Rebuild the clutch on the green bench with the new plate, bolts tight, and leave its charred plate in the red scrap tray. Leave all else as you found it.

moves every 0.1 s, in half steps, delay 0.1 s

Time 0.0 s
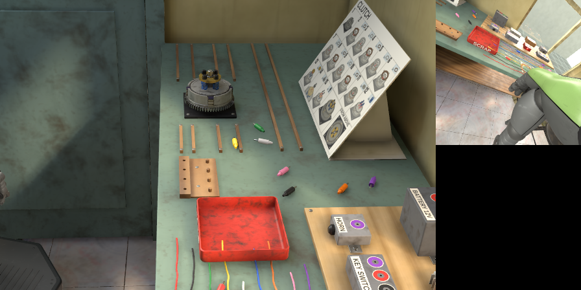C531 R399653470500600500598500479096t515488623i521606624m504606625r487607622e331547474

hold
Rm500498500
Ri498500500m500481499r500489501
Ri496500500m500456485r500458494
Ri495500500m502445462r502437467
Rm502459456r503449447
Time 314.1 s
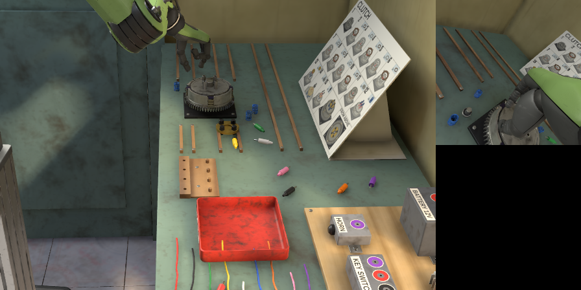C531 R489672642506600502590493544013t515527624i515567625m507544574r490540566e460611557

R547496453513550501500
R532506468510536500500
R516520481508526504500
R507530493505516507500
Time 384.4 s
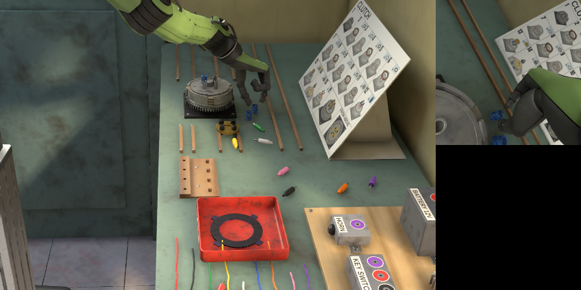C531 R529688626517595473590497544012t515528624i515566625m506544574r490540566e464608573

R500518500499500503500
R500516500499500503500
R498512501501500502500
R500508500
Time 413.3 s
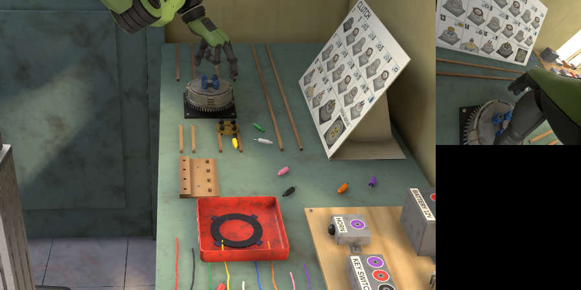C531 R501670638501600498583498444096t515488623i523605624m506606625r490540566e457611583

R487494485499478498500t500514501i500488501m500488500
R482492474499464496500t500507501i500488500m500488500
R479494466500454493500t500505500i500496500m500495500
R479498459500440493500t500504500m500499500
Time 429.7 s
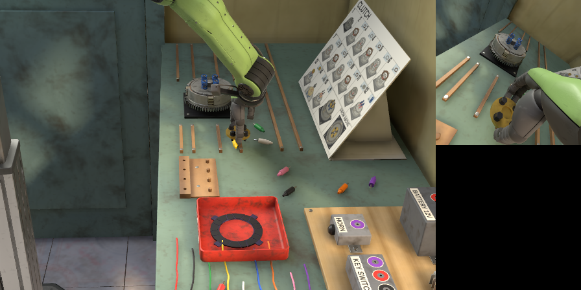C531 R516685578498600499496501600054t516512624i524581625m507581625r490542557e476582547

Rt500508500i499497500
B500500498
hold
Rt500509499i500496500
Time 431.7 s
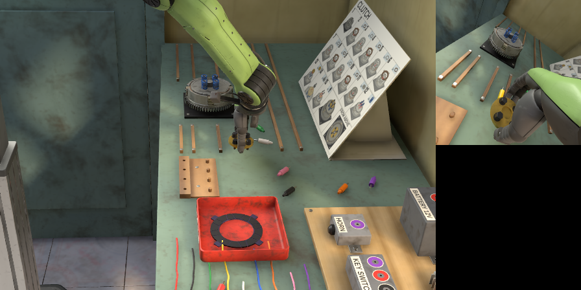C531 R518685569498600499502501600054t516512625i523581626m507581626r490542557e476582540

B500500491
Rm500496499 B500500490
Rt500508499 B500500491
Rt500509499m500495499 B500500491
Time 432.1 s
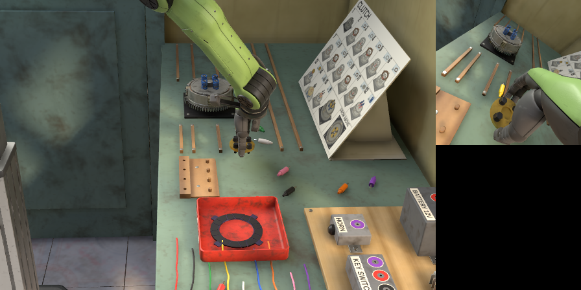C531 R518685564498600499505501600055t516511625i523581626m507581626r490542558e475582537

Ri500496499r500500499 B500500491
B500500491
B500500491
Rt500508499i499497500 B500500492
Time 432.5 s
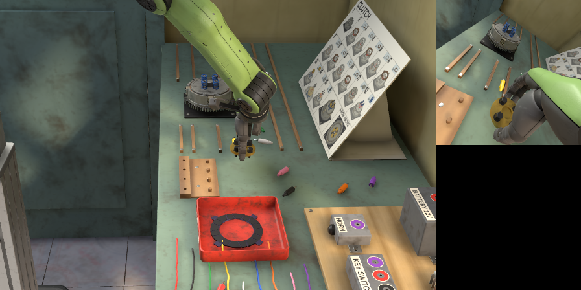C531 R519685560498600499508501600054t516512624i524581625m507581626r490542557e475582534

B500500492
Rt500507500m500496499r500500501 B500500493
B500500493
Ri500497500 B500500494
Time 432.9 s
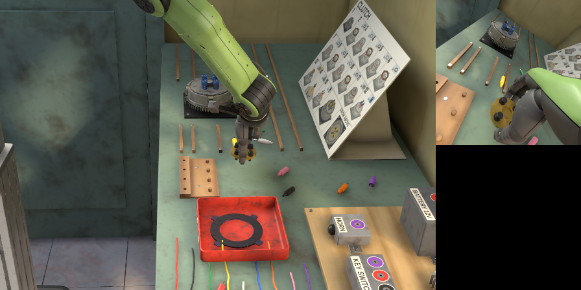C531 R519685557498600499510501600054t516512624i523581625m507581626r490542557e475582531

Rt500509499m500495499 B500500494
Rt500510499i500496500 B500500495
Rr500500499 B500500496
B500500497
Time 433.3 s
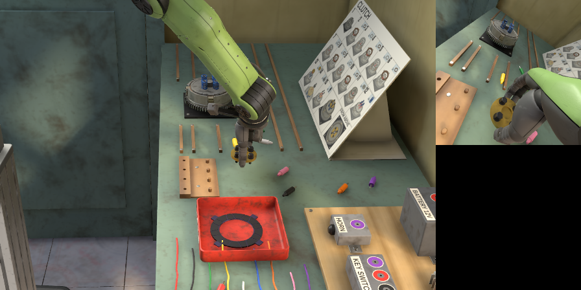C531 R519685554498600499512501599054t516512624i524581625m507581626r490542558e474582529

Rt500509499 B500500497
Rt500508499
Ri499497499 B500500499
Rt500507500i499497500
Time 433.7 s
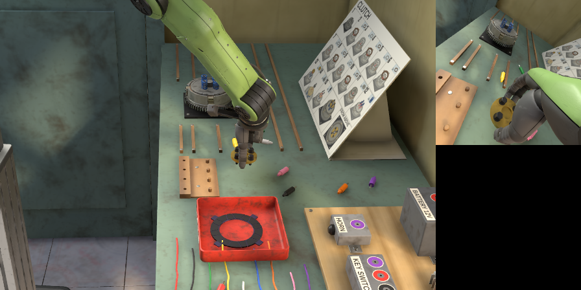C531 R519685553498600499512501599054t516512624i524581625m507581626r490542557e474582528

Rm500496499r500500501 B500500499
B500500498
Rt501509499 B500500496
Rt501510499m500495499 B500500494
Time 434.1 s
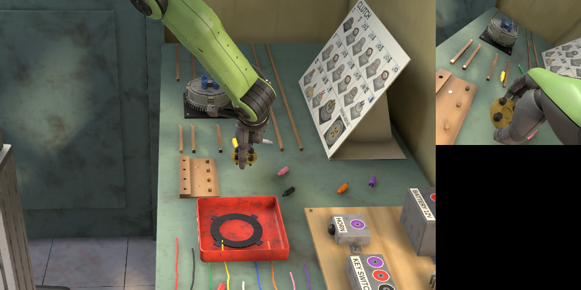C531 R519685552498600499513501599055t516511625i523581626m507581626r490542558e474582528

Ri500496499r500500499 B500500493
B500500492
Rt500509499 B500500492
B500500491
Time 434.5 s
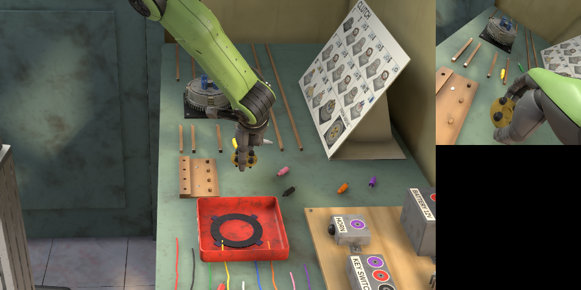C531 R519685550498600499515501599054t516512624i524581625m507581626r490542557e474582526

Rt500508499i500497500 B500500492
B500500492
B500500492
Rt500507500m500496499r500500501 B500500492
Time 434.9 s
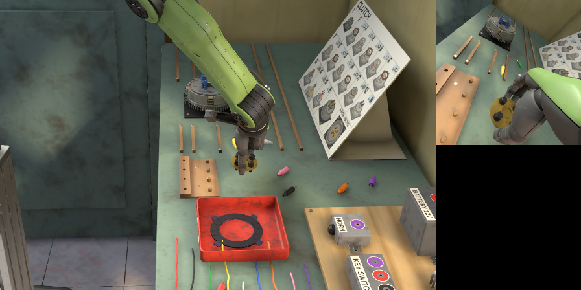C531 R519685545498600499517501599054t516512624i524581625m507581626r490542557e473582523

B500500493
B500500495
Rt500509499i499497500 B500500496
Rt500510499m500495499
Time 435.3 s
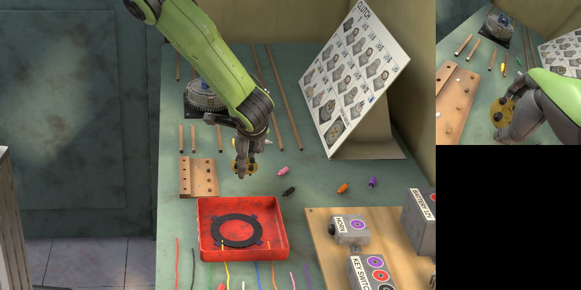C531 R519685543498600499519501598055t516511624i524581625m507581625r490542558e473582521

Ri499496500r500500499
hold
Rt500509500
hold
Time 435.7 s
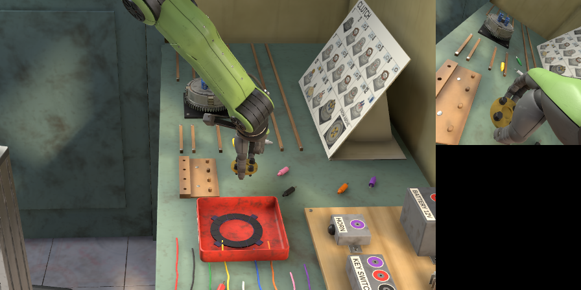C531 R519685542498600499519501598054t516512624i523581625m507581625r490542557e473582521

hold
R497498509500500500500
R496498522
R492498537499498503500t500510499r500501499
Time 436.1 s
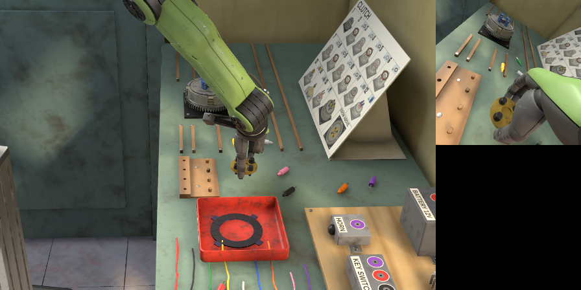C531 R519685544497600499519501598054t516512625i523581625m507581625r490542557e473581521

R490498548
R487500562498498504500
R484498572499500503500
R483496577499502503500
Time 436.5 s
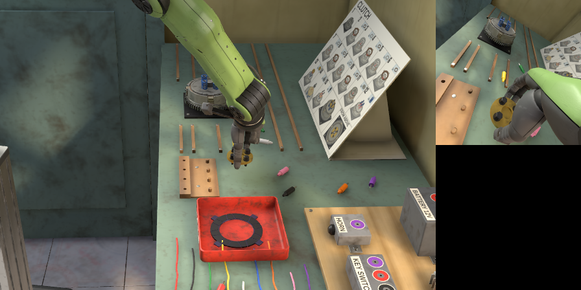C531 R516685556495600499518502598054t516512625i523581625m507581625r490543556e476578523

R482496576498504501500
R483496577499506498500
R482498576501508497500
R482496576501510497500
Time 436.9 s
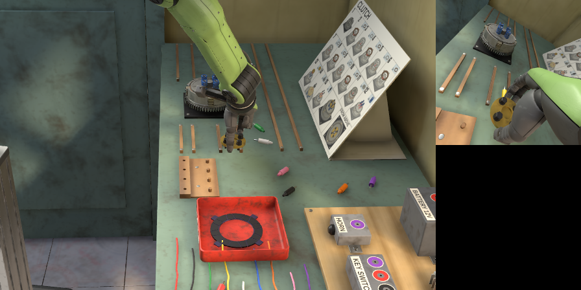C531 R513684570495600498521503598054t516512625i523581625m507581625r490543556e479575526

R482494576499514496500
R483490577499518496500
R482484576499524496500
R484478575499530496500
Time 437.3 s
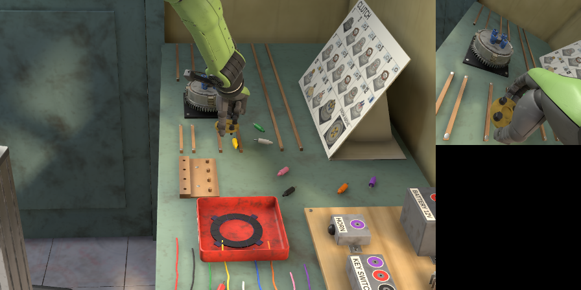C531 R509682588498600498534503594054t516512625i523581625m507581625r490543556e481574531

R482472573502536496500
R483470570505546494500
R483468567508558490500
R482472559511568488500
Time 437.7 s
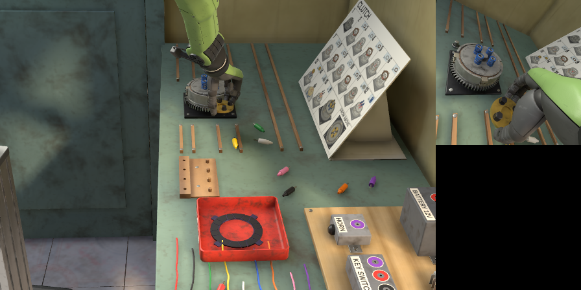C531 R506677601501600499558500581054t516512625i523581625m507581625r490543556e483573534

R485476552514576488500
R489480547512578489500
R491482543507578493500
R492484545502580499500
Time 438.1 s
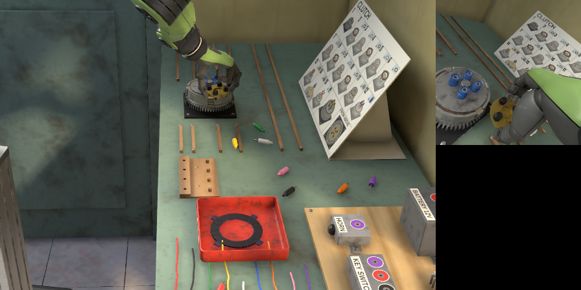C531 R503672611509599505591489540054t516512625i523581625m507581625r490543556e476587534

R491484547499576503500
R490486556496562508500
R489490561495542511500
R487496562496510512500
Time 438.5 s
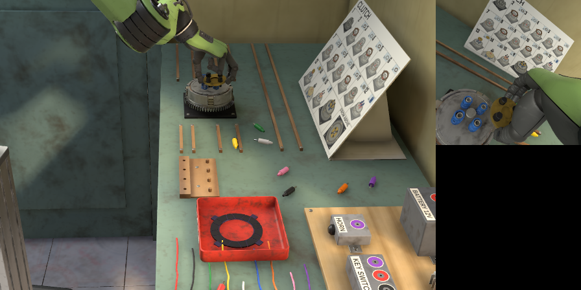C531 R501670622507600500599493492054t516512625i523581625m507581625r490543556e464607548

R488500557498486508500
R492504542501478504500t499509499i500496500m499495500
R495504528501484502500
R497504514501490502500
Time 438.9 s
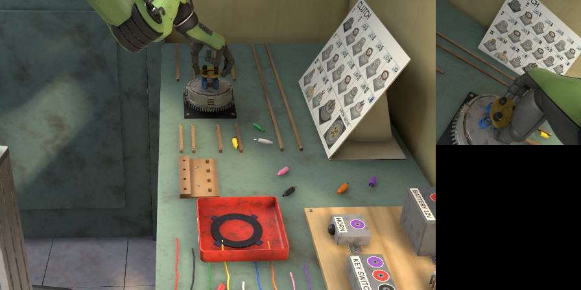C531 R498671633502600499600498499054t515512625i524582625m506581626r490543556e460612560

R497504507t500508499
Rr500499501
Rt500507500i500497500
hold
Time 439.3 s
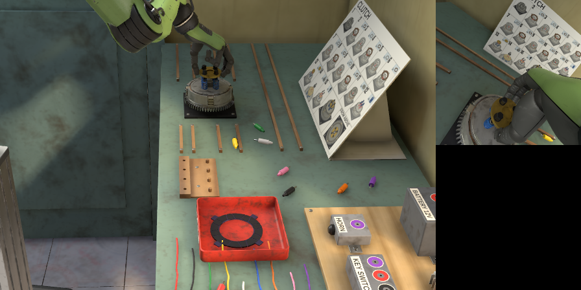C531 R498671634501600499600499502054t515512624i524581625m506581626r490543556e460613561

Rm500496499r500500501
R500500500t501507499
Rt501508499
Rt501509499m500495499
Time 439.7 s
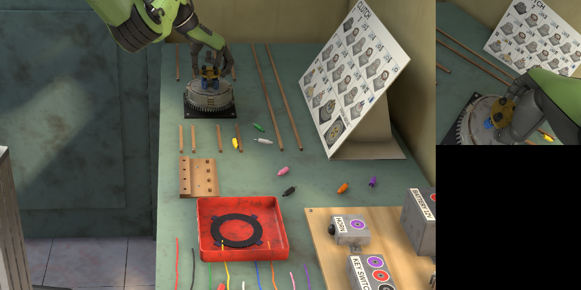C531 R498671634501600500600499502054t515512624i524581626m506581626r490543557e460613561

R499500498500502500500
Rt500508499
R499502498503502501500
hold
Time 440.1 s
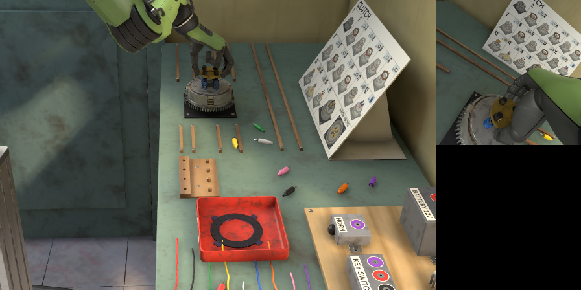C531 R498672634501600500600499501054t516512624i524581626m506581626r490543558e459613561

R499502498t500507500m501496499
R500502500
R498504501t500506500r500499501
R498504501t500507500
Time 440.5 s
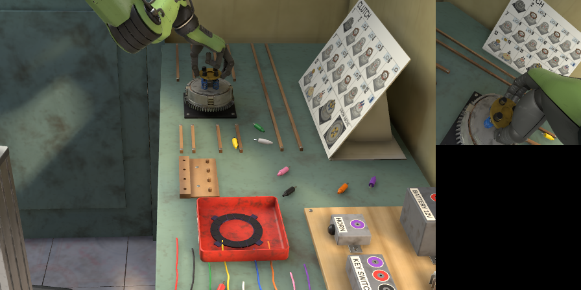C531 R498672634501600501600499500055t515511624i524581626m507581626r490543558e459613560

Rt500508499
Rt500509499m500495499r500500499
R500500500r500501499
R500502500
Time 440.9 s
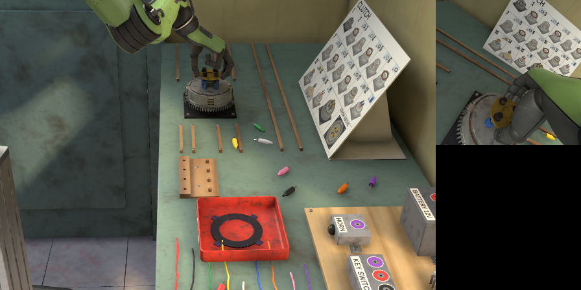C531 R498673634501600501600499500054t515512624i524581626m507581626r490542558e459613560

hold
hold
R498498501500500500500t501507500
Rm500496500
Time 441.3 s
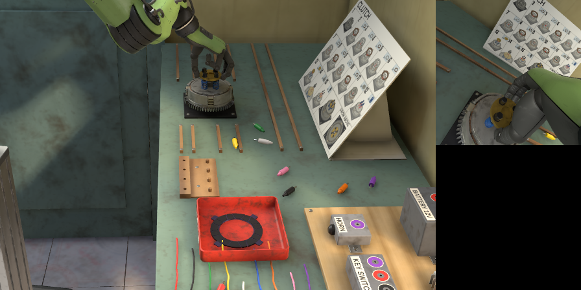C531 R498673634501600501600499500054t515512624i524581626m507581626r490543557e459613560

Rr500499501
Rt501506500i499498500
R500500500
R500502500r500500501
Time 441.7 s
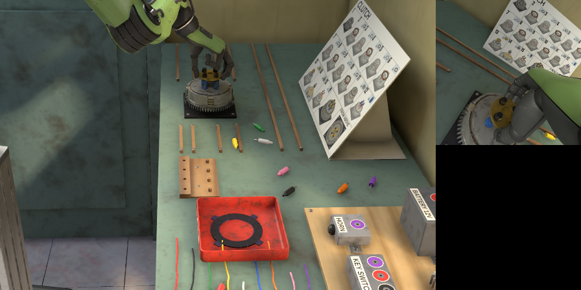C531 R498673634501600501600499500055t516511625i523581626m507581626r490542558e459613560

R499504498
R498506501m500497499r500500501
R498504501t500506500r500500501
R498502501500500500500
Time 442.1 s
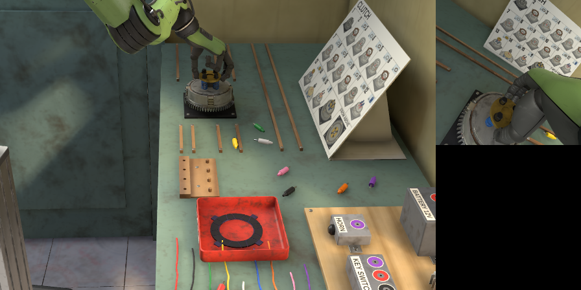C531 R498674634500600501600500500055t516511625i523581626m507581626r490542559e459613560

hold
R500500500
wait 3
R502502499
hold
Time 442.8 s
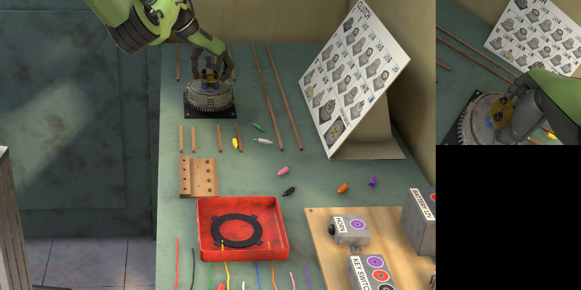C531 R498674634500600501600500500055t516511625i523581626m507581626r490542560e459613561

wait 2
Rt500503500i500499500m500498500
Rt499500500i500500501m500499500
Rt500498500i500502500m500502500
Rt500497500i500503500m500503500
Rt500496500i500504499m500504500
Rt500493500i500508500m500509500r500499502
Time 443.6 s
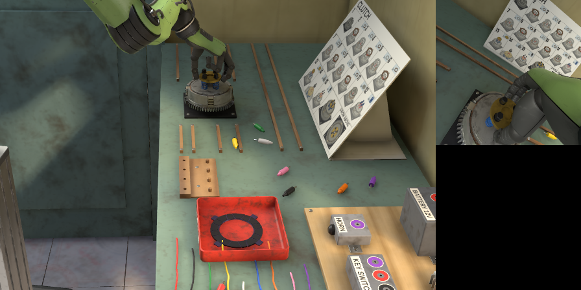C531 R498675634500600501600500500060t516508625i523584626m507583626r490542560e459613561

Ri500507500r500499504
Rr500499504
Rr500499504
hold
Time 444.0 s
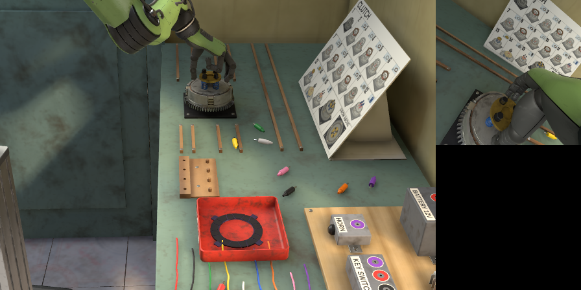C531 R498675634500600501600500500073t515502625i523591626m507591626r490541563e459613561

hold
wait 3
R498496501
R497490499
R499480498499502498500
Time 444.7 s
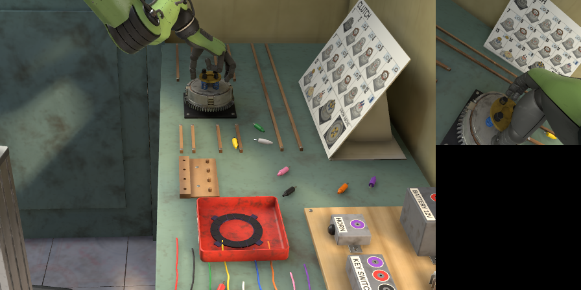C531 R498674634500600501600500500074t515502625i523591626m507591626r490540566e459613561

R499472496498502497500
R499470488495504496500
R498474477491506497500
R499478471488506496500
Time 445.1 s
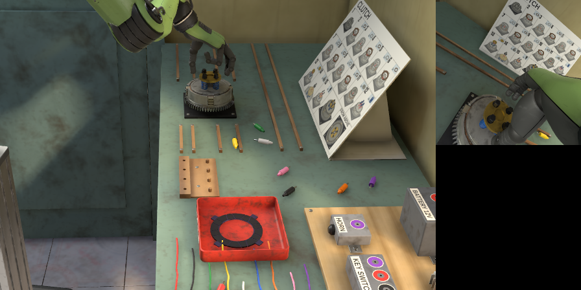C531 R498669632503600498600497498074t515502625i523591626m507591626r490540566e460612560

R501484470488506496500
R501490477492504498500
R499496488
hold
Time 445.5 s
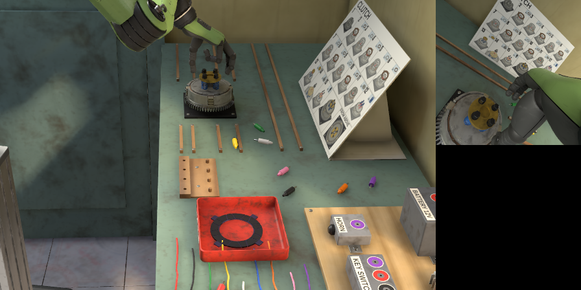C531 R498666626505600491600495495074t515502625i523591626m507591626r490540566e462611558

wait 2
Ri500501500m500499499
Rt499497500i498505500m499487497
R500500500500502500500t499492500i495510500m498465482
Rt500488499i494512498m499459463
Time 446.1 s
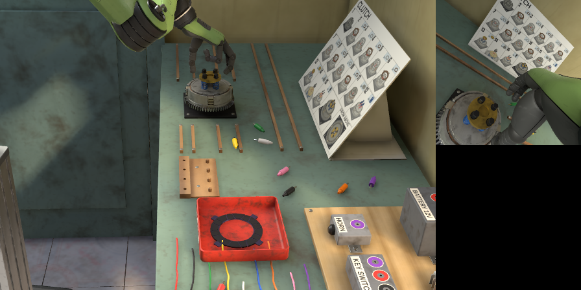C531 R498666626505600491600495494073t515498625i521597626m505575620r490540566e462611558

R500500500500500500500t500490498i494508498m501469455
hold
Rt500497499
Rm500499496
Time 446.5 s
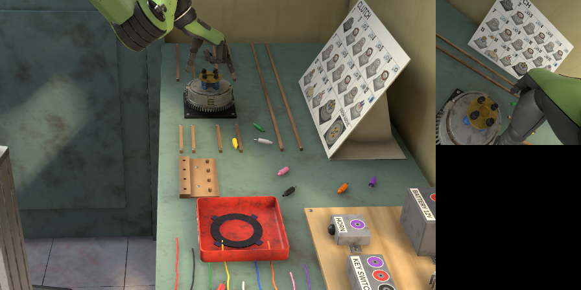C531 R498666626505600491600495494070t515489623i516604624m506544577r490540566e462611558

hold
Rm500500499
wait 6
B500500503
B500500513
B500500523
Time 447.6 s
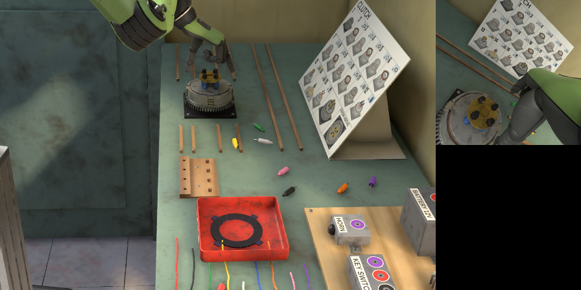C531 R498666628505600491600495496071t515487623i515604624m506544575r490540566e462611559

R497498502 B500500523
R498498501
hold
hold
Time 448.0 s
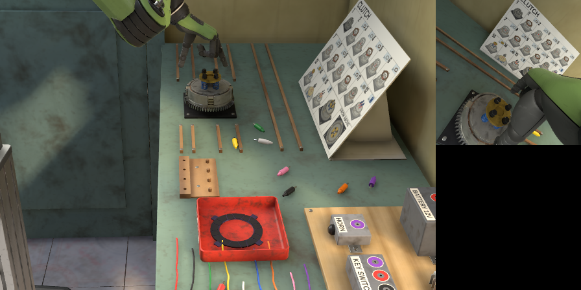C531 R494666634505599491600495500071t515487623i515604624m506544575r490540566e461611563

hold
hold
hold
hold
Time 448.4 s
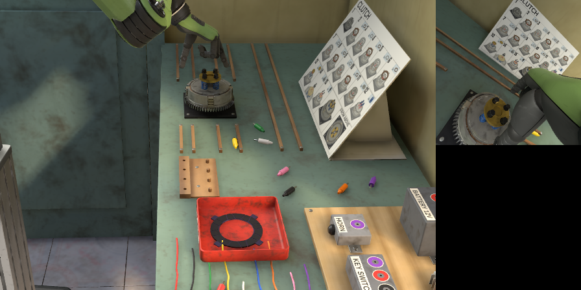C531 R494666633505599491600495500071t515487623i515604624m506544575r490540566e461611563

hold
hold
hold
hold
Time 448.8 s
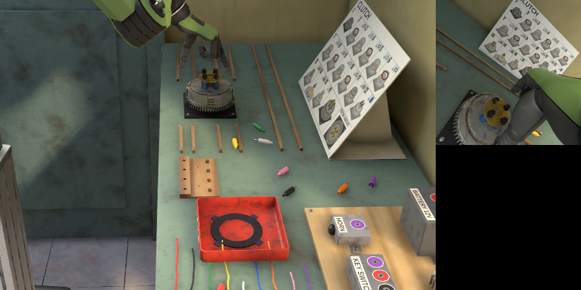C531 R494666633505599491600495500071t515487623i515604624m506544575r490540566e461611563

hold
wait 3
R499500498500502500500t500508502i500497501
R499500496500504500500t500517501i500488501
R499500496500506500500t500516501
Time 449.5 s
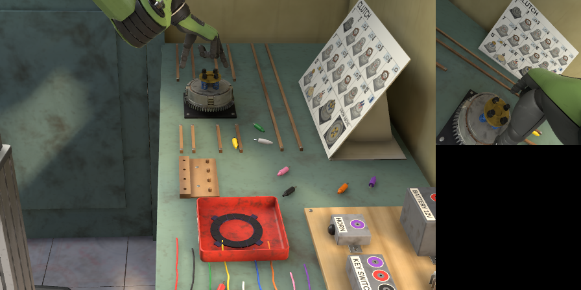C531 R494666633505599491600495499066t515492624i515602625m506544575r490540566e461611563

R499500496502506499500t500511500i500489500
R498500497502506499500t500512500i500489500
R498500497500504500500t500514500i500488500
R498500497500504500500t500512500i500489500
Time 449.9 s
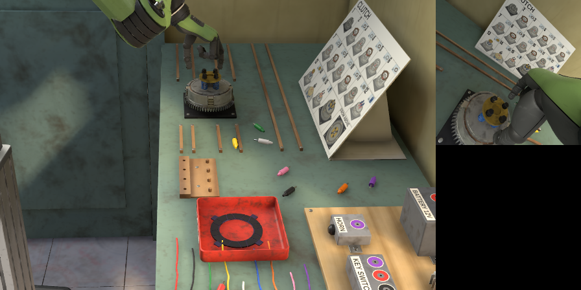C531 R494666632505600492600495494036t515512625i515583626m506544575r490540566e461611563

R499500496502506499500t500510500i500489500
R499500496502506499500t500508500i500488500
R499500496500506500500t500508500i500488500
R498500497500506500500t500509500i499494500
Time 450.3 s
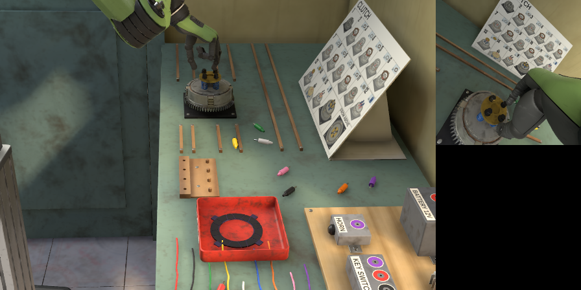C531 R494666631505600492599494491020t515522625i515571626m506544575r490540566e461611563

R498500497t500504500i500494500
R498498497502504499500t500504500
R499498496502506499500t501505498i501492498m500500499
R499500496500506500500t500502500i500499500m500500499
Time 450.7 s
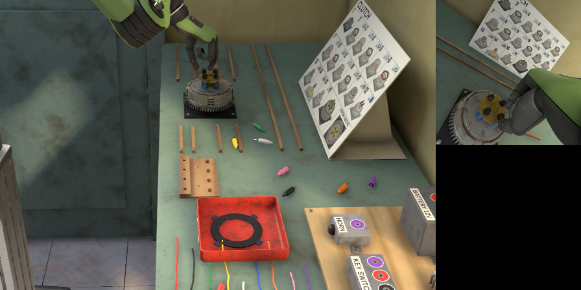C531 R493666630505600493599494487010t515529625i515564626m506544574r490540566e461611563

R499500496500506500500m499500500
Rm500500501
R499500496502504499500
R499500496502506499500
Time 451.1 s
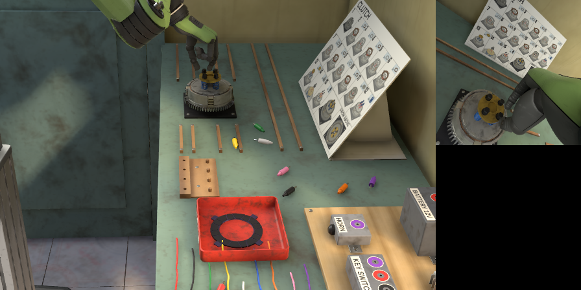C531 R493666630505600493599494484008t515530625i516563626m506544574r490540566e461611563

R499500496500506500500
R498500497500506500500
R498500497500506500500
R498500497502506499500
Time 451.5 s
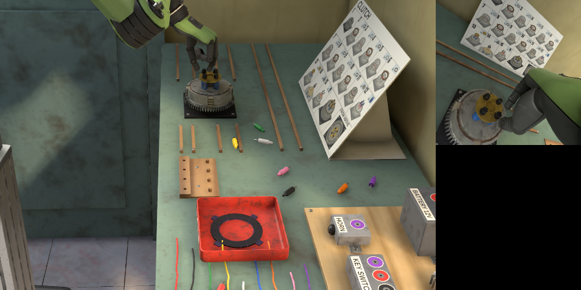C531 R493666629505600493598494479008t515530625i515563626m506544575r490540566e461611563

R499500496
R498500494500504500500
R499500496500506500500
R498500497502506499500
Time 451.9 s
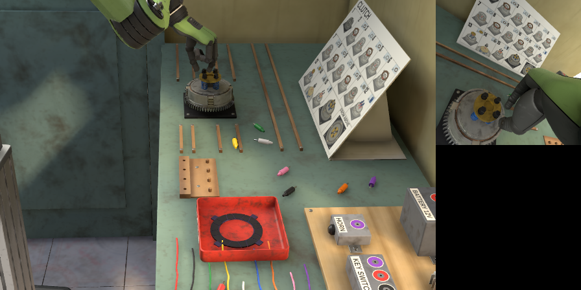C531 R493666628505600494597494476008t515530625i515563626m506544575r490540566e461611563

R498500497502504499500
R499500498500502500500
R500498500
hold
